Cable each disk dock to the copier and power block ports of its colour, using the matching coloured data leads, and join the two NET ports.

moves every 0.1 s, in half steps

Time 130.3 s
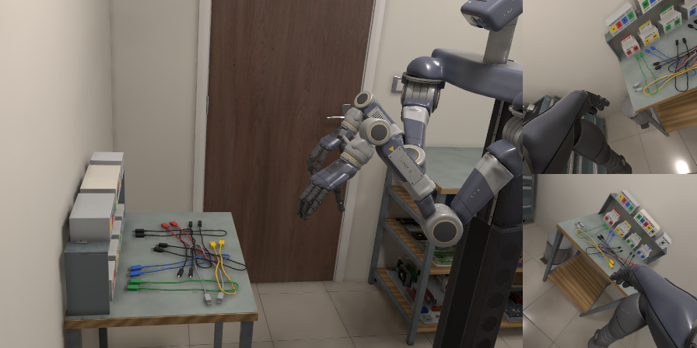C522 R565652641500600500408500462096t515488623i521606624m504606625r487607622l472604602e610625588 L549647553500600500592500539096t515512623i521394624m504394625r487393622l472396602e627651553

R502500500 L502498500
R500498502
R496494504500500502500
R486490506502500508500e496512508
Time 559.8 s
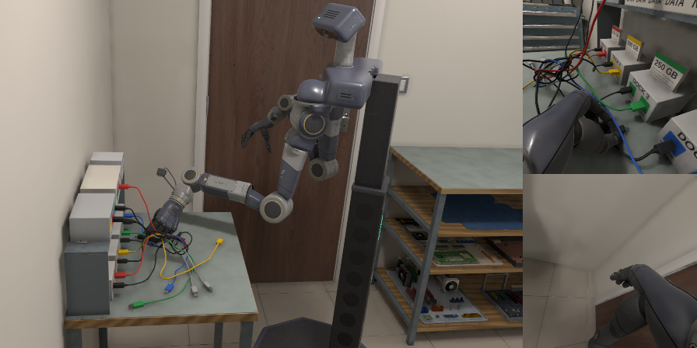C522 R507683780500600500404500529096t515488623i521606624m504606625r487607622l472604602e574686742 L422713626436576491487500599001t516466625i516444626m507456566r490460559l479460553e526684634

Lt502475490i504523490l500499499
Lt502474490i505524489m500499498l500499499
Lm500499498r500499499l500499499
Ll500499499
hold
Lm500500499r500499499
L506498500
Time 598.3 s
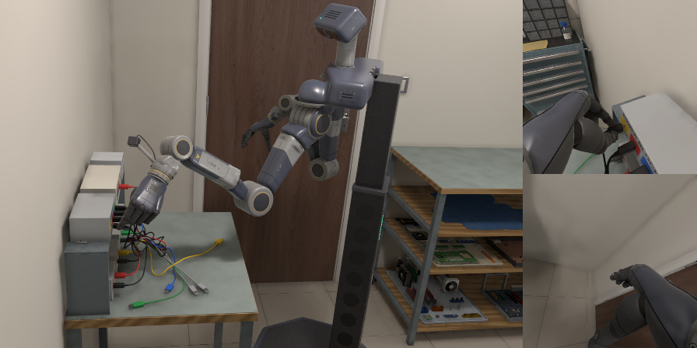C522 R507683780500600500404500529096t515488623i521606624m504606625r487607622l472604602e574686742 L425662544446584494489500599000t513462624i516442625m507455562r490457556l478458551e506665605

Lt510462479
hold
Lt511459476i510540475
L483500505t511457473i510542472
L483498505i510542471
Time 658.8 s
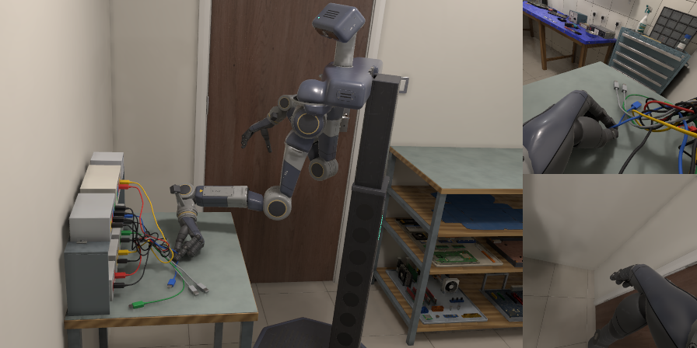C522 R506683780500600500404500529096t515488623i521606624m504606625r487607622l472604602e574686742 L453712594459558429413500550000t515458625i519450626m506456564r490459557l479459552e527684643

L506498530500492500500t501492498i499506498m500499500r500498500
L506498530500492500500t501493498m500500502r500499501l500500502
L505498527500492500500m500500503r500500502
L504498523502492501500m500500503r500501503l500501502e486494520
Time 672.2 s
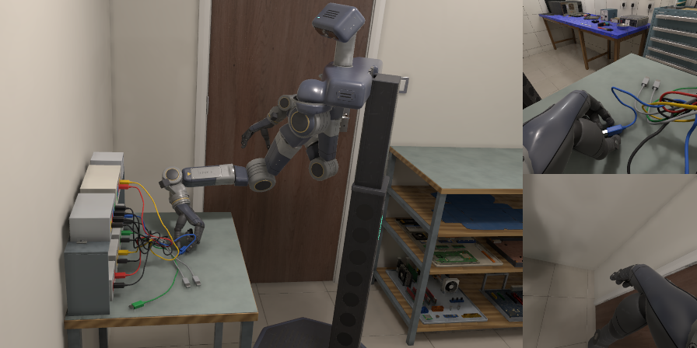C522 R506683780500600500404500529096t515488623i521606624m504606625r487607622l472604602e575686742 L455712609482581445405500531009t515470624i516437625m506456574r490459566l478461559e512672670

hold
hold
Lt500496500i500503500
hold
Lt500496500
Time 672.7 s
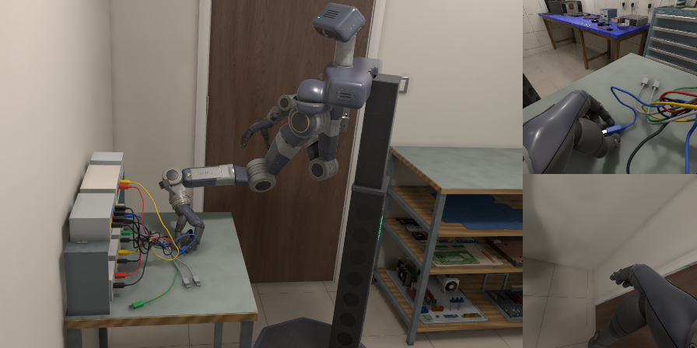C522 R506683780500600500404500529096t515488623i521606624m504606625r487607622l472604602e575686742 L455713609482581445405500531004t515467624i516439625m506456574r490459566l478461559e512672670

Lt500496500i500503500
Li500503500
Lt500496500i500503500
Lt500496500i500504500
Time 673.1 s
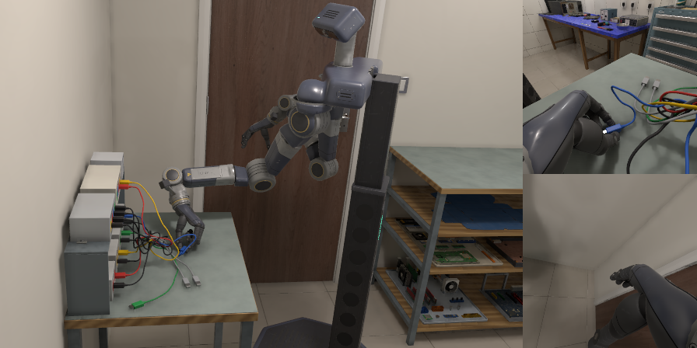C522 R506683780500600500404500529096t515488623i521606624m504606625r487607622l472604602e575686742 L455713609482581445405500531001t515464624i516441625m506456574r490459566l478461559e512672670

Lt500497499i500502499
L501500498t500493497i501507497m501500498r500500498l501499498
Lt501489495i502512495m501500497r500500497
Li502511496l501500497
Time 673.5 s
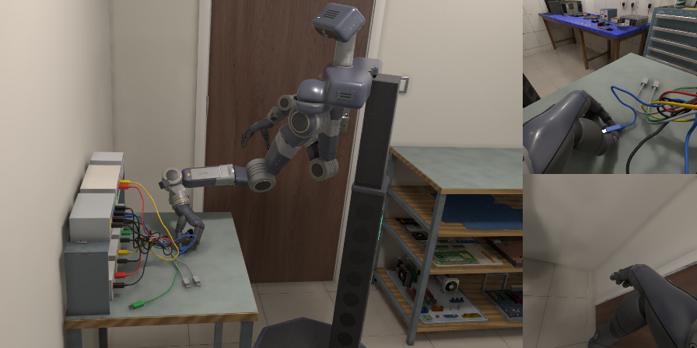C522 R506683780500600500404500529096t515488623i521606624m504606625r487607622l472604602e575686742 L455713609482581445405500531000t515463624i516443625m506456572r490459564l479460558e511672670

Lm500500497r500500497l500500498
Lm500500497r500500497l500500498
Lm500500497l500500498
Lm500500497r500500497l501499498
hold
Lt502490497m500500497r500499497l500499498
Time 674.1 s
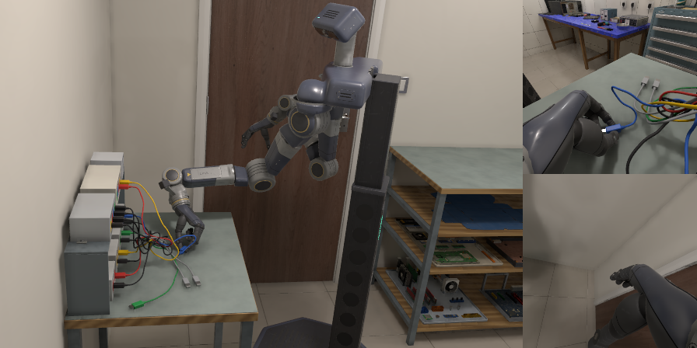C522 R506683780500600500404500529096t515488623i521606624m504606625r487607622l472604602e575686742 L455713609482581445405500531000t515463623i516443625m507456567r490459559l479460554e511672670

L502496505t502486495i502515494m500500497l500500498
L503490516t502485495m500500497l500500498
L501490526503498499500t502484495i503515494m500499497r499499498l500499498
L497492531504494500500i503515494
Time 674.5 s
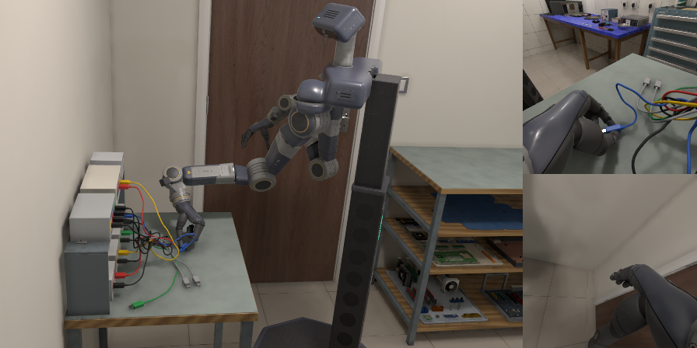C522 R506683780500600500404500529096t515488623i521606624m504606625r487607622l472604602e575686742 L455712612482582445405500531000t515463623i516443625m507456564r490458557l479459552e512671671

L496496535504494500500
L494500534505494498500e483482517
L494500534505494498500e480474525
L494500534505494498500e481472523
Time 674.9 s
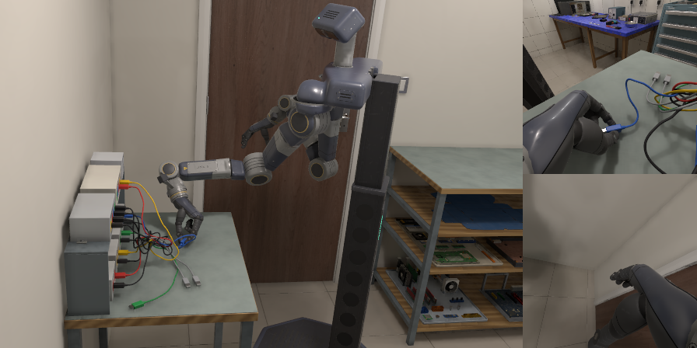C522 R506683780500600500404500529096t515488623i521606624m504606625r487607622l472604602e574687742 L454711620486584447403500526000t515462624i517443625m507455563r490458556l478458551e508667675

L494500534506494500500e482474519
L496500533506494500500e482472519
L497500531504496500500e485474518
L496500528503496499500
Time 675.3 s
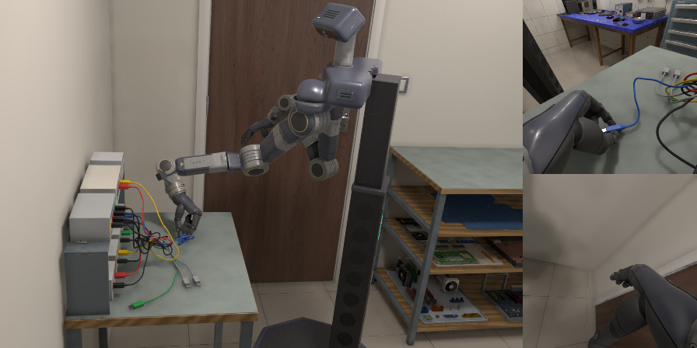C522 R506683780500600500404500529096t515488623i521606624m504606625r487607622l472604602e575686742 L453712628488586450402500522000t515462624i517443625m507455563r490458556l478458551e505661680

L497500520503498499500
L499498508
hold
hold
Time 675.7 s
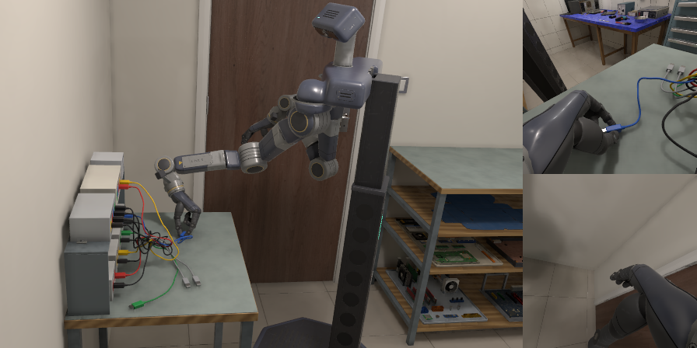C522 R506683780500600500404500529096t515488623i521606624m504606625r487607622l472604602e575686742 L452712631489587451402500521000t515462624i517443625m507455563r490458556l478458551e504660680

L498498510502500501500t503486494i501515494r500499500
L496500522504500500500t503487495i501513495
L495502524504500500500t503488496i501512496
L497506520504500500500t503489496i502511496
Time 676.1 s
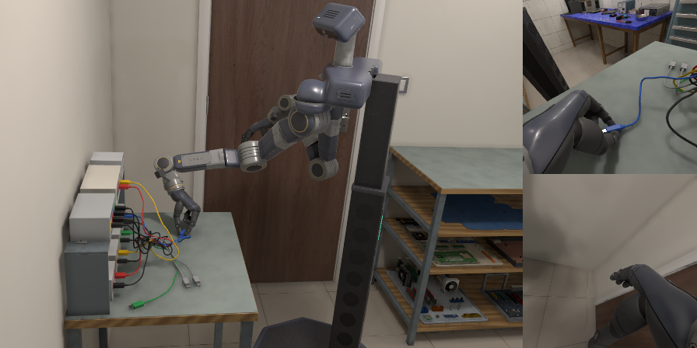C522 R506683780500600500404500529096t515488623i521606624m504606625r487607622l472604602e575686742 L451712635490588453402500521000t516463624i516443625m507455563r490457556l478458551e503659681

L500504511t502490497
Li502510496
L503500499
Lt501490497i501509497
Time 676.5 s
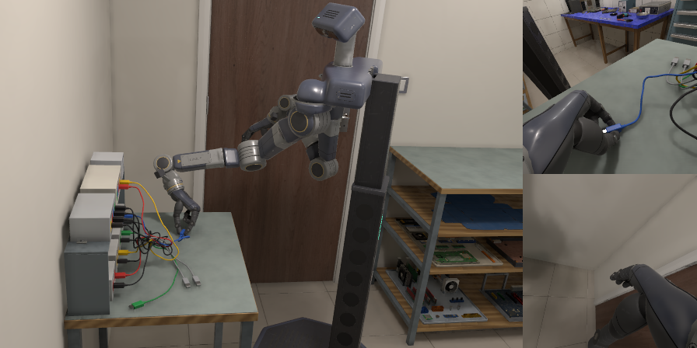C522 R506683780500600500404500529096t515488623i521606624m504606625r487607622l472604602e575686742 L451713636490588454402500521000t516463624i516443625m507455563r490457556l478458551e503658681

hold
hold
Lt501495499i501505499
Lt500501500i501500500
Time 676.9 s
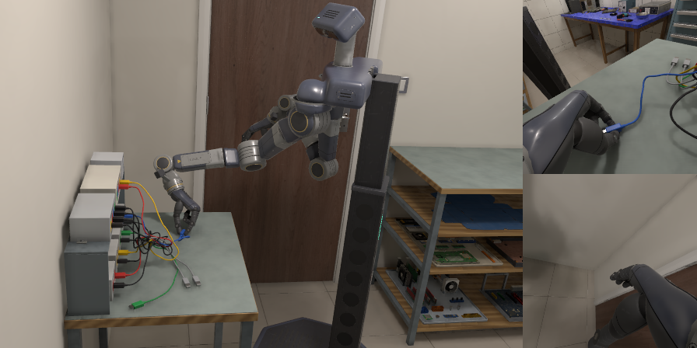C522 R506683780500600500404500529096t515488623i521606624m504606625r487607622l472604602e575686742 L451713636490588454402500521000t516463624i516442625m507455563r490457556l478458551e503658681

Lt500502500i500499500
Lt500503500i499498500
Lt500503500i499497500
hold
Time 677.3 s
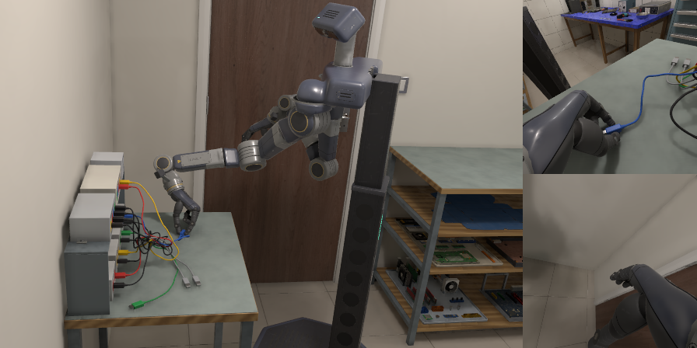C522 R506683780500600500404500529096t515488623i521606624m504606625r487607622l472604602e575686742 L451713636490588454402500521003t516466624i516441625m507455563r490457556l478458551e503658681

Lt500503500i500498500m500500502r500502502l500501501
Lt500503500i500498500m500501507r500501504l501502505
Li500498500
Lm500503505r500501507l500501503
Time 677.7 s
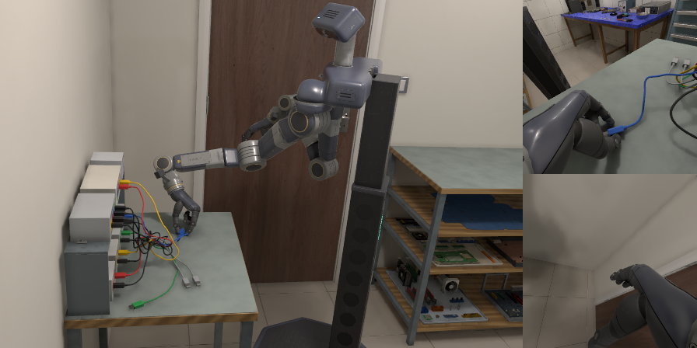C522 R506683780500600500404500529096t515488623i521606624m504606625r487607622l472604602e575686742 L451713636490588454402500521008t515469624i516437625m507456568r490458560l479460555e503658681

Lm500501504r500501505l500500502
Lr500501505l500500502
Lr500500502
L502498501m499500502l500500502
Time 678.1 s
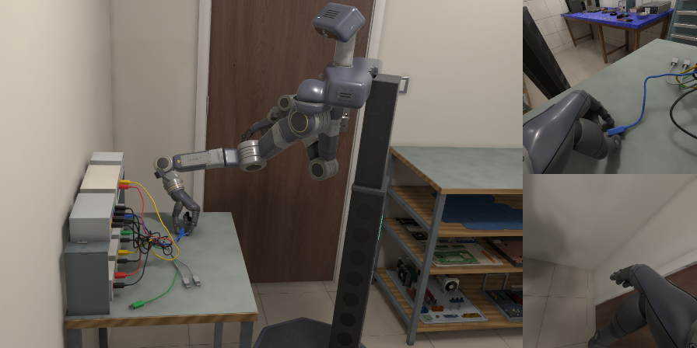C522 R506683780500600500404500529096t515488623i521606624m504606625r487607622l472604602e575686742 L451713636490588454402500521008t515470624i516437625m507457572r490460565l478460557e503658681

L502496501i499499500m499500502r500500501
L502494501500502500500l500500502
L504492501500512500500m500499501
L506494502498526499500m500499501
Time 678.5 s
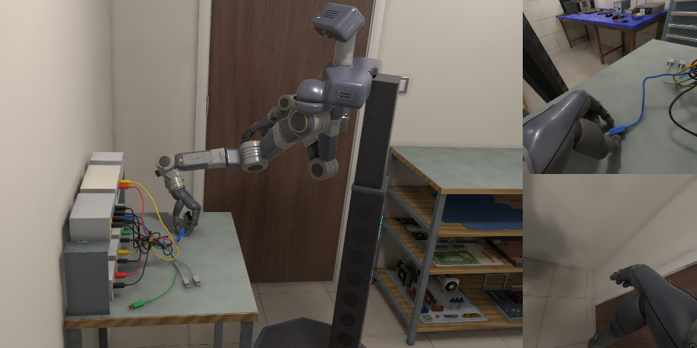C522 R506683780500600500404500529096t515488623i521606624m504606625r487607622l472604602e575686742 L451712637487588455404500528008t515470624i515435625m506457574r490460566l478461559e505659682

L506494502497534501500
L506492500497536501500
L506490500497536501500
L506490502497536503500
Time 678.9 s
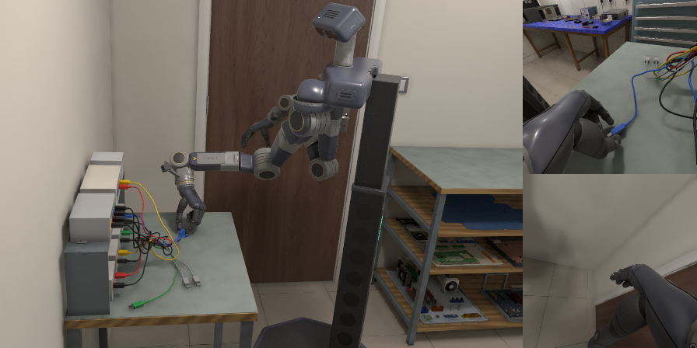C522 R507683780500600500404500529096t515488623i521606624m504606625r487607622l472604602e575686742 L451710637474587458415500553009t515470624i515435625m506457574r490460566l478460559e516666683

L506492502497536503500e556526499
L506490500497536501500
L507488498497536501500
L507488498497536503500
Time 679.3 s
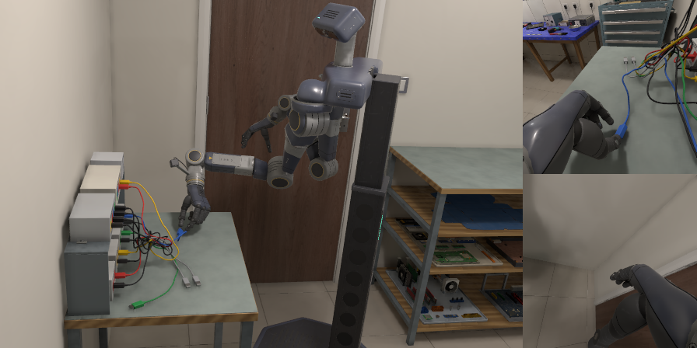C522 R506683780500600500404500529096t515488623i521606624m504606625r487607622l472604602e575686742 L452708638463586465431500573009t515470624i515435625m506457574r490460566l478460559e529672681

L509490499497536503500
L509490499497538501500
L510488497499536502500
L510488495499536502500
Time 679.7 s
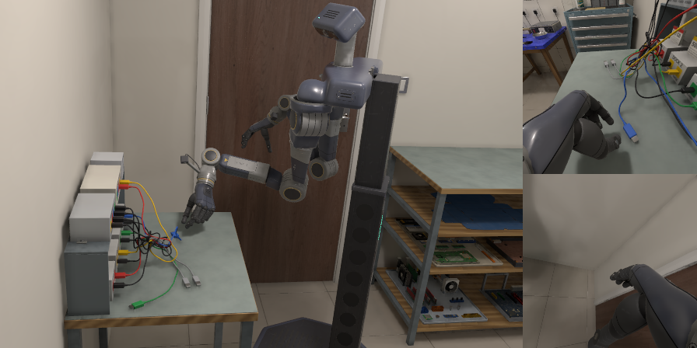C522 R507683780500600500404500529096t515488623i521606624m504606625r487607622l472604602e574686742 L453705638452585477458500591009t515470624i515435625m506457574r490460566l478460559e541679672

L511488493499536504500
L512486492499536504500
L514488492499534502500
L512488492499532502500
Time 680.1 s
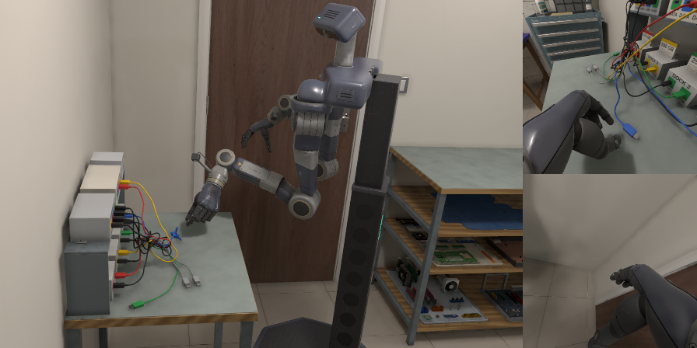C522 R507683780500600500404500529096t515488623i521606624m504606625r487607622l472604602e574686742 L455702638445583490484501599009t515470624i515435625m506457574r490460566l478460559e550685652

L510486491500532504500
L510486489501534503500e477484325
L514490486499536502500e488466348
L517492483499536502500e503454371
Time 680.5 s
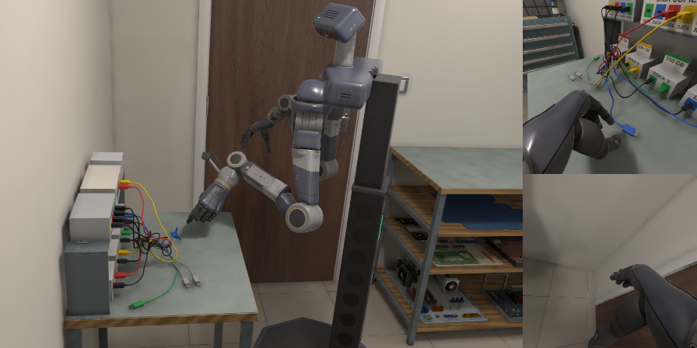C522 R506683780500600500404500529096t515488623i521606624m504606625r487607622l472604602e574686742 L457700636442581505511501599009t515470624i515435625m506457574r490460566l478460559e547682616

L515492482502536501500e514448388
L507494481502536501500e523444404
L501498479501536503500e527440416
L496502482501536503500e527438427
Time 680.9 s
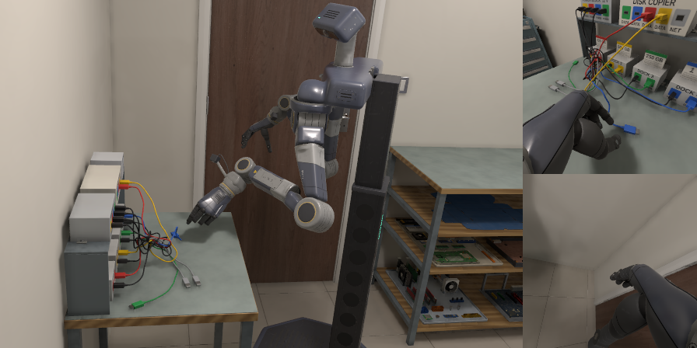C522 R506683780500600500404500529096t515488623i521606624m504606625r487607622l472604602e574686742 L458699632445581522538501592009t515470624i515435625m506457574r490460566l478460559e551670593

L491504484501538503500e523438436
L488506485501538503500e519436443
L488506485503536503500e517440453
L490504488503536503500e524452468
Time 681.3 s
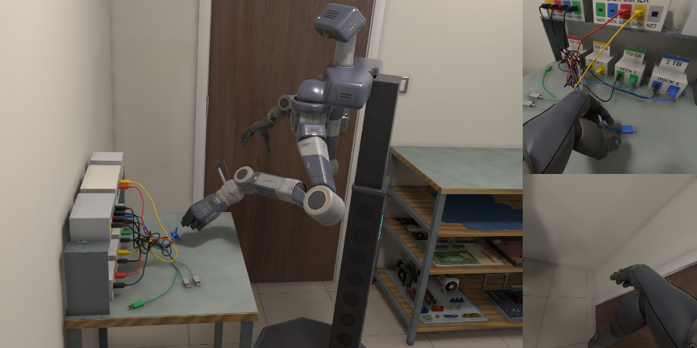C522 R506683780500600500404500529096t515488623i521606624m504606625r487607622l472604602e574686742 L456701630452579538563500578009t515470624i515435625m506457574r490460566l478460559e555656581

L489504490501538503500e526466482
L490506492501538503500e519470484
L490506492503536503500e504464478
L490504492503536503500e489454472
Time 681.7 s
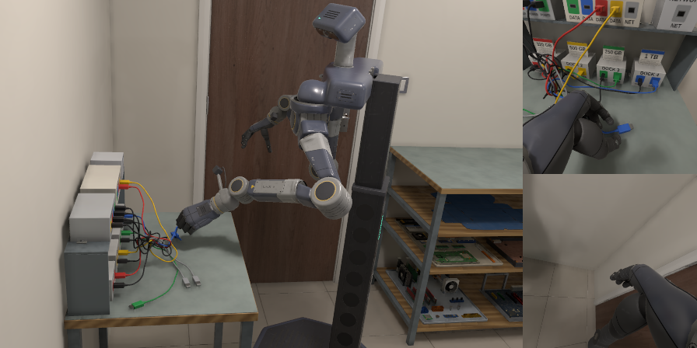C522 R506683780500600500404500529096t515488623i521606624m504606625r487607622l472604602e574687742 L453702628464578551582500557009t515470624i515435625m506457574r490460566l478460559e559648576

L490502492504536501500e475446469
L492502493504528501500e471452474
L495502496502522501500e480474486
L498502499502520501500e491494497
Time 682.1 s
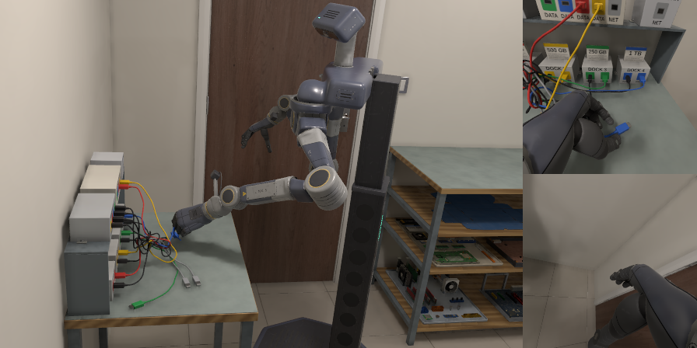C522 R506683780500600500404500529096t515488623i521606624m504606625r487607622l472604602e574686742 L452703627476577559592500538009t515470624i515435625m506457574r490460566l478460559e553639571

L497500497502520501500e496500499
L497500497502520501500e494502500
L496500499501518503500e492500499
L498502499499518502500e491504501
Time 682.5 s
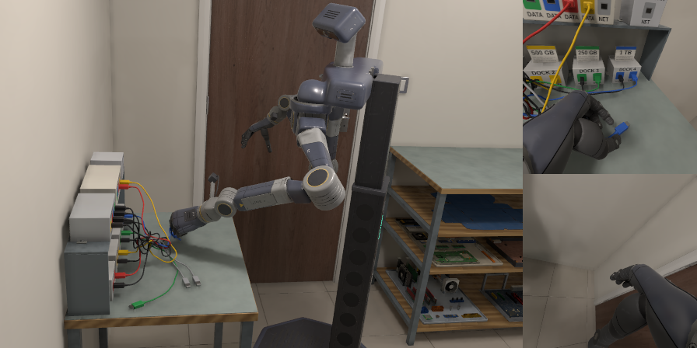C522 R506683780500600500404500529096t515488623i521606624m504606625r487607622l472604602e574686742 L451704626483576563596500527009t515470624i515435625m506457574r490460566l478460559e552639571

L496502499500520500500e498524510
L494502498503528499500e505558527
L494500498504536501500e498576540
L494500498504538501500e482568538
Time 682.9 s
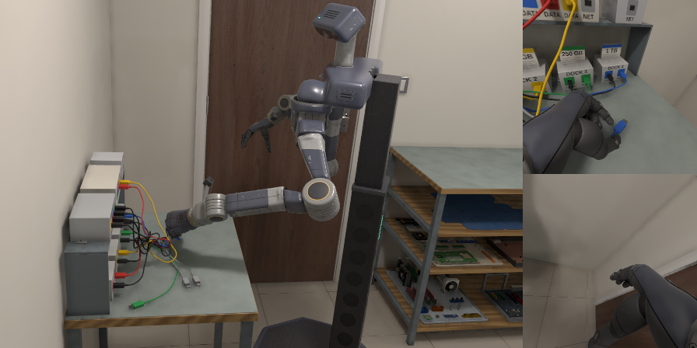C522 R506683780500600500404500529096t515488623i521606624m504606625r487607622l472604602e574686742 L450704626496575566600500506009t515470624i515435625m506457574r490460566l478460559e552649576

L494502500504536501500e468546529
L496502500502528501500
L498500499500518500500
L500498500500508500500
